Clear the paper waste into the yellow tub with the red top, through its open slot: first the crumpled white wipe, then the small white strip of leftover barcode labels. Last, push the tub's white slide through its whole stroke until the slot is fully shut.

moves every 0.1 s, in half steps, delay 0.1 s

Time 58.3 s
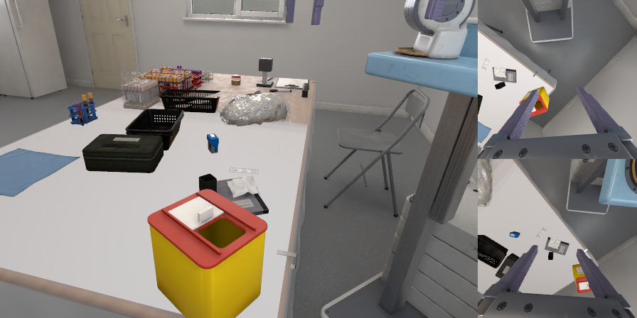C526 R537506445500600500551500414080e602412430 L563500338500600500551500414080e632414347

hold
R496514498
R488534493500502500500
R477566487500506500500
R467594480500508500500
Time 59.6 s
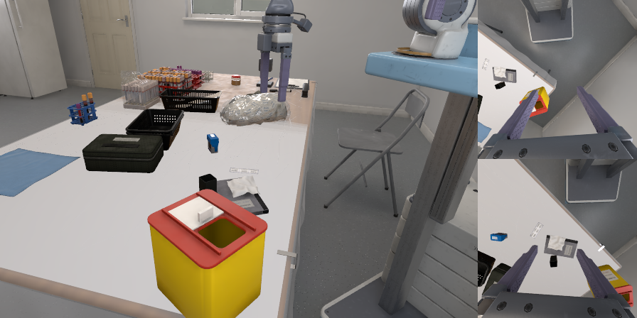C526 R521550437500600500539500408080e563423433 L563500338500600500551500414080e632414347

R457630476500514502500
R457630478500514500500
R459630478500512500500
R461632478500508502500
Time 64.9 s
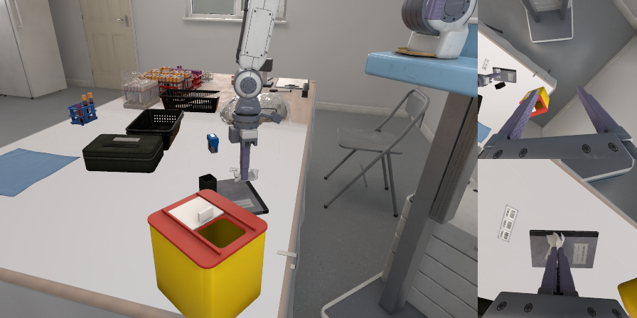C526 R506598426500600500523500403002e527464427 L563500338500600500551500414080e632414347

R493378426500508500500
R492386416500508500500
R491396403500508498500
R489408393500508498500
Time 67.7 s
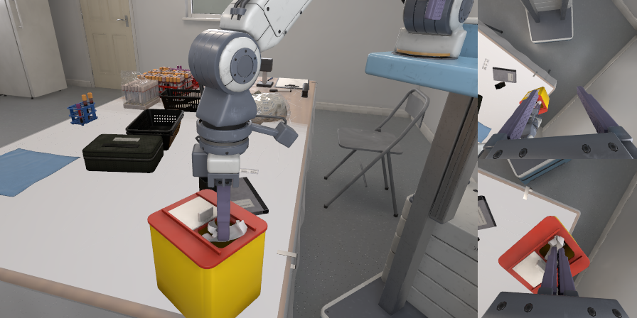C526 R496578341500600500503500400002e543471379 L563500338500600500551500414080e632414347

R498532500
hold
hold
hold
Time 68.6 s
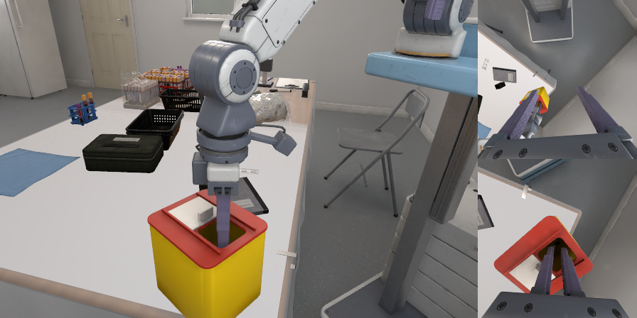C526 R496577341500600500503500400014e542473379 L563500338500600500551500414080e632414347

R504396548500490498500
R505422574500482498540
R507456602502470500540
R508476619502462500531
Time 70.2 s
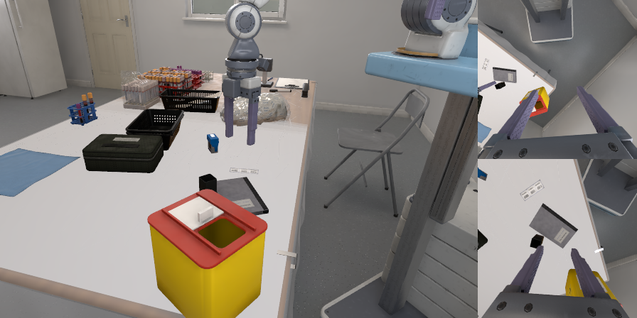C526 R503569418500600500577500436056e541442421 L563500338500600500551500414080e632414347

R508578619500458500500
R509586615500458500500
R507594606500458502500
R505602598502458502500
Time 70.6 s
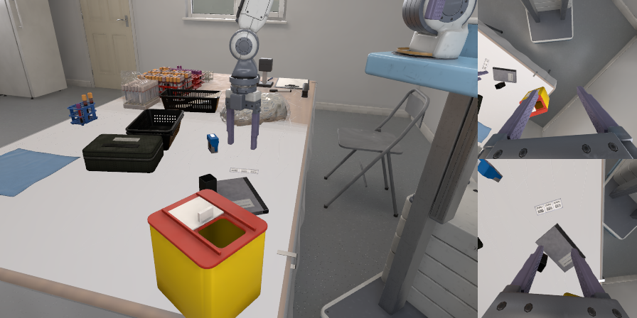C526 R504583438501600500590499456056e534450434 L563500338500600500551500414080e632414347

R506606590502460502500
R506606582502462500500
R505590566500468500500
R504570550500474500500
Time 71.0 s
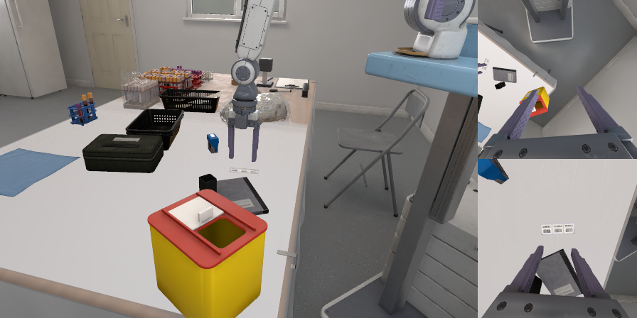C526 R506601453500600500598500478056e529465446 L563500338500600500551500414080e632414347

R502546534500482502500
R501528522
R501514512502494500500
hold
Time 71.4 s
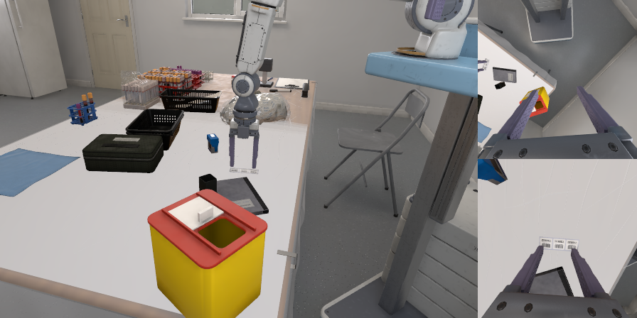C526 R506609459500600500599500488056e527475453 L563500338500600500551500414080e632414347

hold
R500500500500500500500
hold
hold
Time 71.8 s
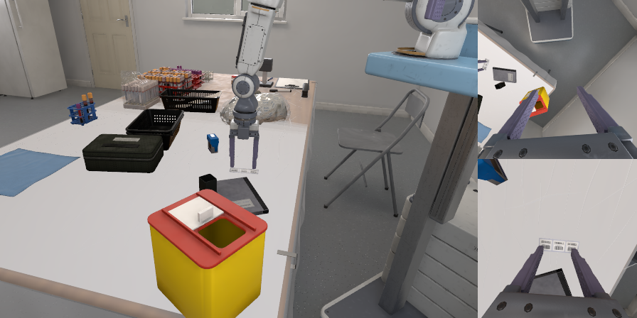C526 R506609459500600501599500489056e527475453 L563500338500600500551500414080e632414347

hold
R502510502
R504518504498500502500
R504522504
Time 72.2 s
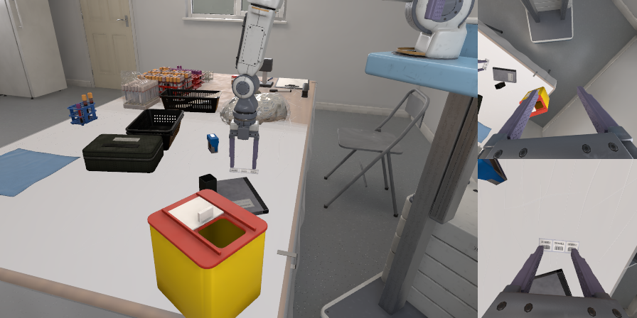C526 R506610460500600500599500489056e527476453 L563500338500600500551500414080e632414347

R502518502
R500512500
hold
hold
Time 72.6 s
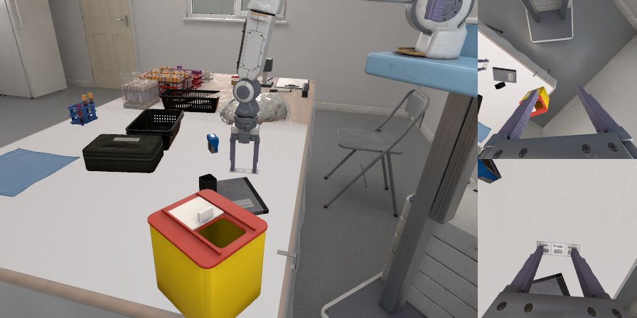C526 R507613460499600500599501489056e527478454 L563500338500600500551500414080e632414347

R500504500
hold
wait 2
R500504500500500500490
R500504500500500500490
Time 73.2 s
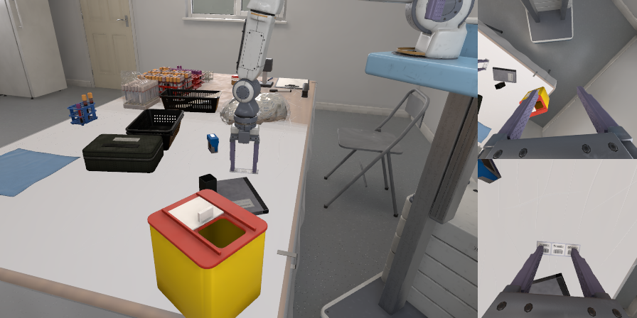C526 R507613460500600500599500489047e527479454 L563500338500600500551500414080e632414347

R502504500500500500490
R502504500500500500490
R502504500500500500490
R502504500500500500490
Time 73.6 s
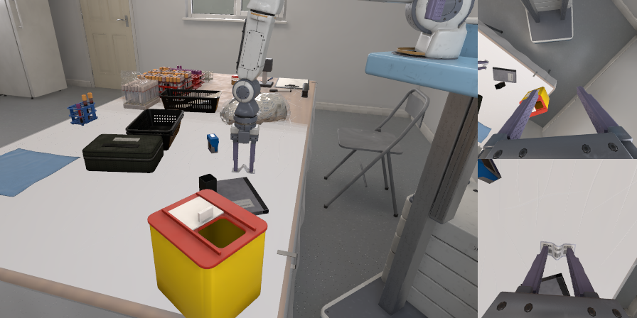C526 R507613460500600500599500489028e527479454 L563500338500600500551500414080e632414347

R502504498500500500490
R500504498500500500490
R500504498500500500491
R500504500500500500491
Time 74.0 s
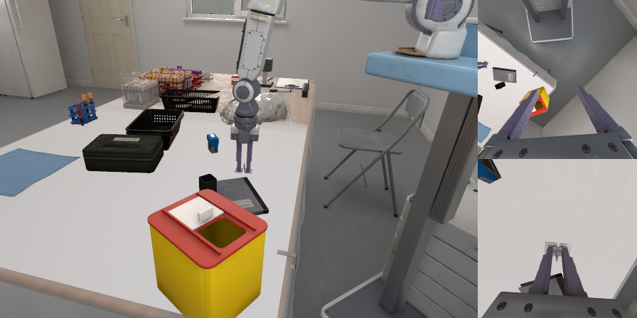C526 R507613460500600500599500489008e527479454 L563500338500600500551500414080e632414347

hold
R502504500500500500495
hold
hold
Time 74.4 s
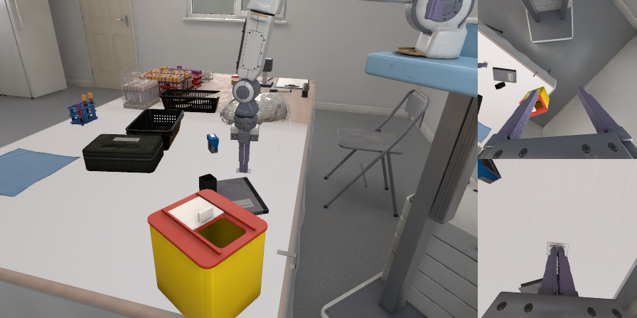C526 R507613460500600500599500489002e527479454 L563500338500600500551500414080e632414347

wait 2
R500482490500502500500
R499458480500506500500
R498422466500510500500
R496398456500514500500
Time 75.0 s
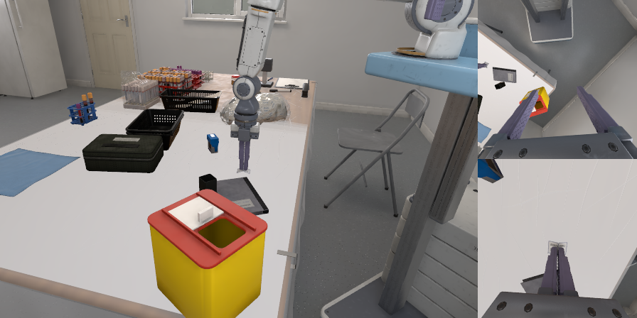C526 R506609458500600500599500487002e527476453 L563500338500600500551500414080e632414347

R497384446500516500500
R497380440500516500500
R497382432500518500500
R496386424500518498500
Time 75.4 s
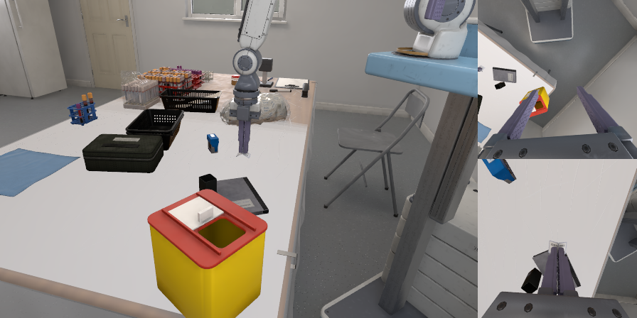C526 R506590449499600500598501478002e531459445 L563500338500600500551500414080e632414347

R494394414500518498500
R493402404498516498500
R495414396498518500500
R493424388498518500500
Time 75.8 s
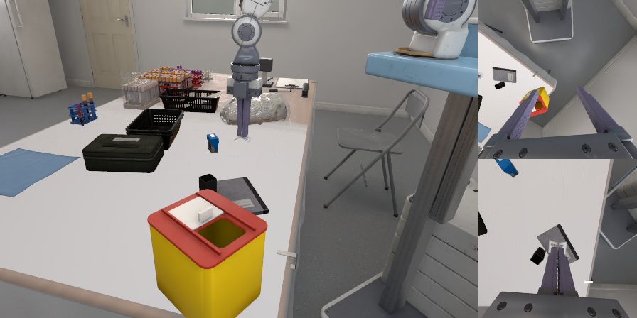C526 R504572434500600500595500468002e538445434 L563500338500600500551500414080e632414347

R494438380500520500500
R492450373500522500500
R490462369500522500500
R490474367498520500500
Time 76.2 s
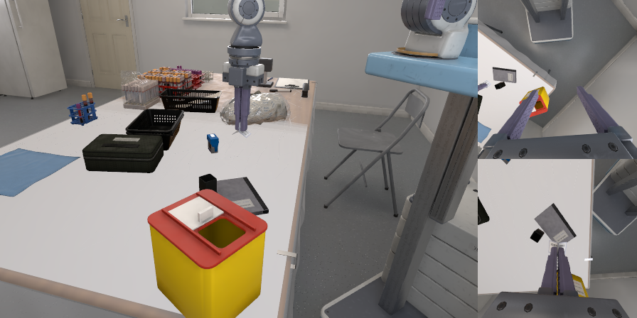C526 R503561414499600501590501457002e544438422 L563500338500600500551500414080e632414347

R490484363498518500500
R490494363498518498500
R490498363500518500500
R490500363500518500500
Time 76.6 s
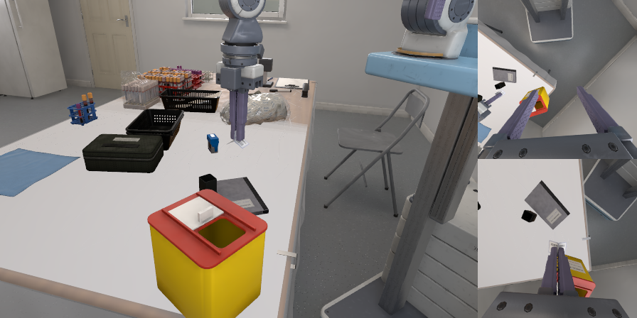C526 R501558391500600500585500448002e546439409 L563500338500600500551500414080e632414347

R491502361500516500500
R491502361498516500500
R490502363498518500500
R492502363498518500500
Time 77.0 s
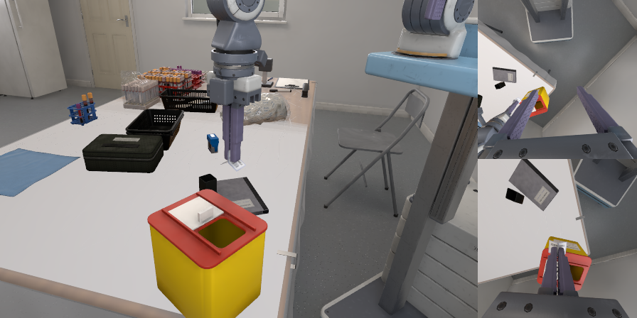C526 R498559368500600501580500439002e546445397 L563500338500600500551500414080e632414347

R492510369498518500500
R492522379500516500500
R494532410
R497538440
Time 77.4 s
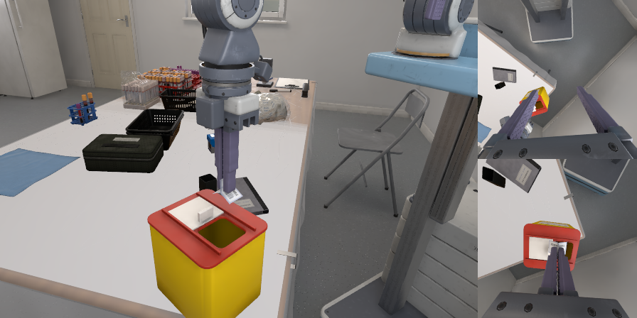C526 R497561346501600501573500432002e546456385 L563500338500600500551500414080e632414347

R497534470498502502500
R499528486
hold
R500508500
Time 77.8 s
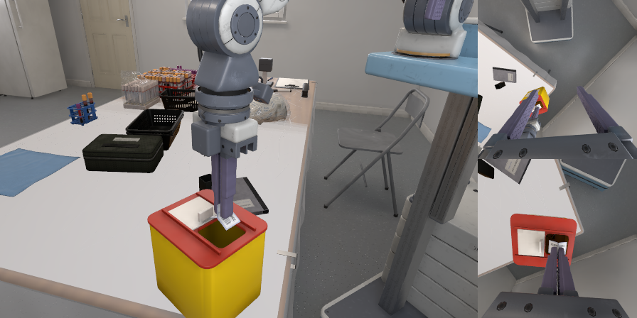C526 R496566341500600500572500431002e545464380 L563500338500600500551500414080e632414347

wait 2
R500500500
hold
R500510500
R498528502
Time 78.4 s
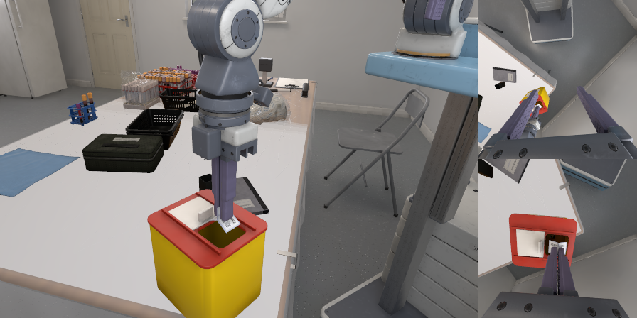C526 R496567341500600500572500431002e545465380 L563500338500600500551500414080e632414347

R496548502500502498500
R496564502
R498564502
R500552500
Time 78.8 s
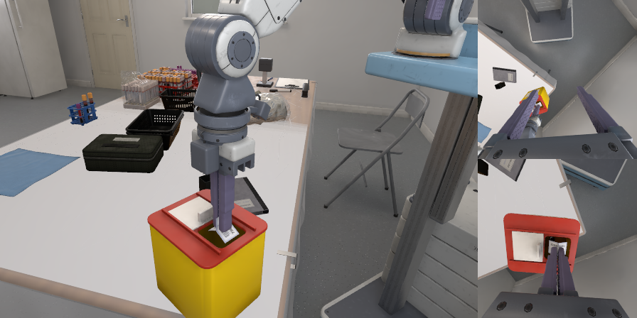C526 R496574341501600500572500430002e543470379 L563500338500600500551500414080e632414347

R500534500500500502512
R500518500
hold
hold
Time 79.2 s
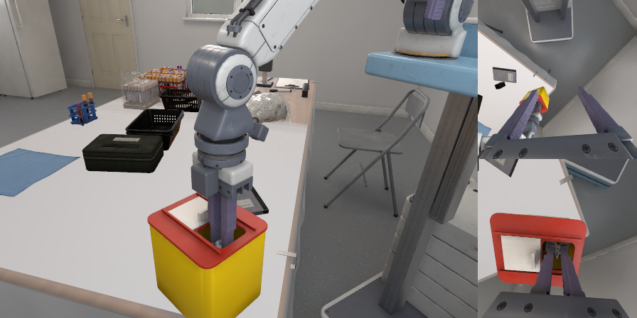C526 R496581341500600500572500430014e542475378 L563500338500600500551500414080e632414347

hold
hold
hold
hold
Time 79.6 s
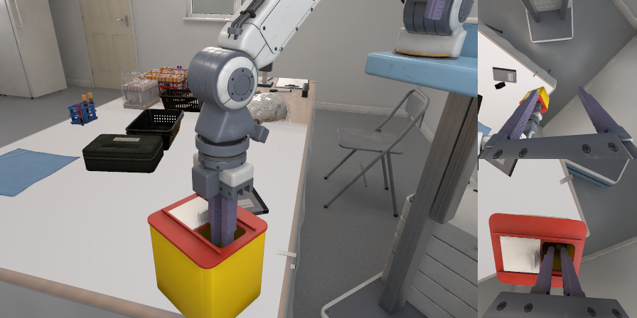C526 R496581341500600500572500430014e542475378 L563500338500600500551500414080e632414347

hold
R500468500 L507500476
R500438500 L516500451
R498410500498498500500 L526500423
R496406504498498498540 L532500407
